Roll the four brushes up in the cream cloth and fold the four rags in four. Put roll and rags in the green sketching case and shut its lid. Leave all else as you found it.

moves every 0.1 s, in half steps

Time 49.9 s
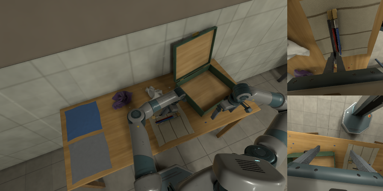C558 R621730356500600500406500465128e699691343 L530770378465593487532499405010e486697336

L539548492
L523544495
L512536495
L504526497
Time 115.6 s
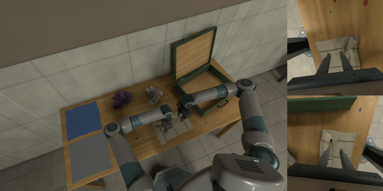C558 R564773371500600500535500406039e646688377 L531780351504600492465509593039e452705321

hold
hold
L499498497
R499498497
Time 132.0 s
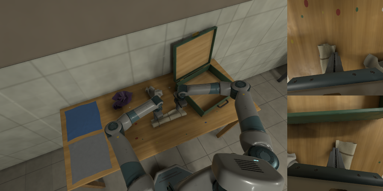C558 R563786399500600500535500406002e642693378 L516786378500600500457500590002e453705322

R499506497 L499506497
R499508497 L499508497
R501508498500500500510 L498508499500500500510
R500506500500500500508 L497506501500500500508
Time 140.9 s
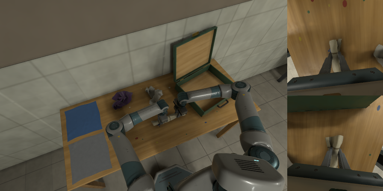C558 R561785383500600500535500406024e642693378 L525784370501600500465500594026e454705323

R501460498501500498506 L497460496
R501458498500500500506 L497460496
R499458497 L498460499499500502506
R499462497500500500506 L498464499
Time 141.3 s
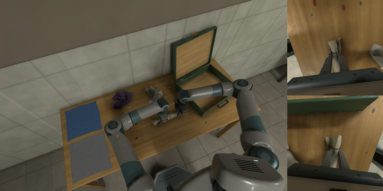C558 R561778383500600500535500406022e643689378 L525778370501600500465500594024e454702323

R499470497 L499470497500500500506
R501480498 L499478497500500500500
R499486497
hold
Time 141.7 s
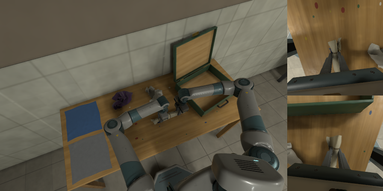C558 R561775383500600500535500406022e643687378 L525774370500600500465500594023e453700324

hold
hold
hold
R498504499500500500508 L499504497500500500508
R500512500 L499512497
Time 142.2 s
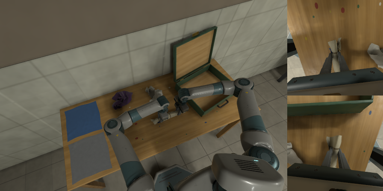C558 R561775383500600500535500406023e643687378 L525775370500600500465500594024e453700324

R501520498 L499522497
R501526498 L499526497
R499528497 L498528499
R498528499 L498528499
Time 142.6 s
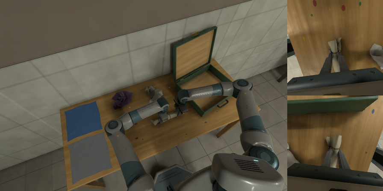C558 R561779384500600500535500406023e643690378 L525779370500600500466500594024e454702323

R497522505 L495524504
R494516511 L494518511
R493512517 L491512516
R492510518 L490510518
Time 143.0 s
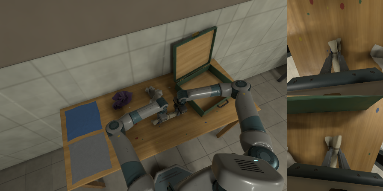C558 R560783386500600500535500406023e642692378 L524782372501600500466501594024e455704323

R492508518 L490510518
R492508518 L492508518
R492506518 L492508518
R491506520 L491506520e511498506
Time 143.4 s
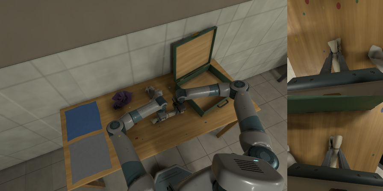C558 R559784389500600500535500406023e640693378 L523784375500600500465501594024e456705324

R490504522 L491506520e511496506
R490504522 L490504522
R490502522 L490506522
R491502520 L490506522
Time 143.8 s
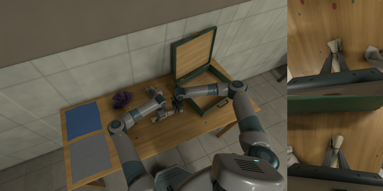C558 R557785393500600500535500406023e638693379 L521785379500600499465501594024e457704324

R491502520 L491506520
R491502520 L491506520
R492502518 L490506518
R494502515 L492504514
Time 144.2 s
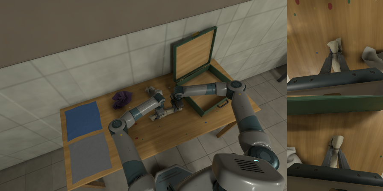C558 R556786397500600500535500406023e636694379 L520785383501600499466501594025e459704325

L495502509500498500508
hold
hold
R498500499
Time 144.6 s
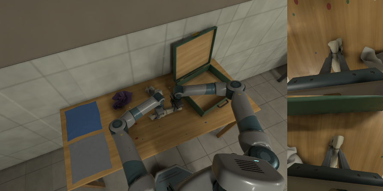C558 R556786397500600500535500406023e635694379 L520785384501600499465501594025e459704325

L498502499502500501500
hold
hold
hold
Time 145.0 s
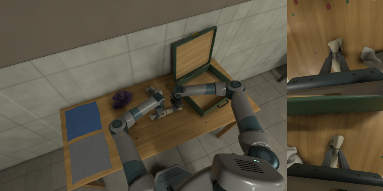C558 R556786397500600500535500406023e635694379 L520785384500600500466500594025e459704325

R499500497500500500510 L499500497500500500510
R499500497500500500504 L499500497500500500504
L499500497500500500497
hold
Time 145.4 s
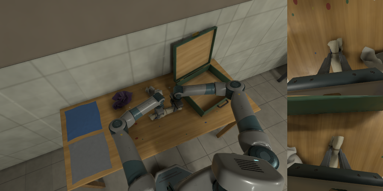C558 R556786397500600500535500406027e635694379 L520786384500600500466500594033e459704325

L499500497500498500497
hold
L499500497
hold
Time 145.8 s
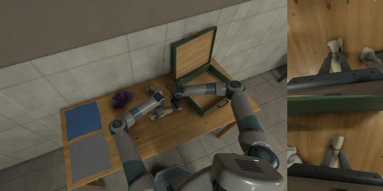C558 R556786397500600500535500406027e635694379 L520786384500600500465501594031e459704325

R498498499500500500507 L499500497500500500504
hold
hold
hold
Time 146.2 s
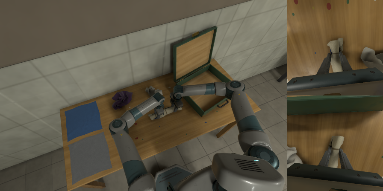C558 R556786398500600500535500406034e635694379 L520786384500600499465501594035e459704325

hold
hold
hold
hold
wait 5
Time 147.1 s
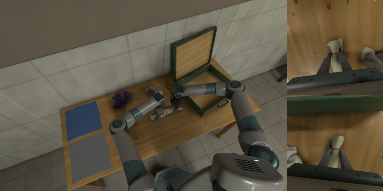C558 R555786398500600500535500406034e635694379 L520786384500600499465501594035e459704325

hold
hold
hold
hold
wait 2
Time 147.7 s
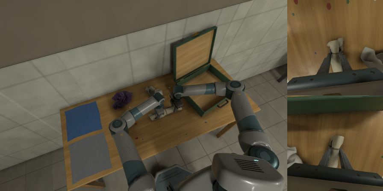C558 R555786398500600500535500406034e635694379 L520786384500600499465501594035e459704325

hold
hold
hold
hold
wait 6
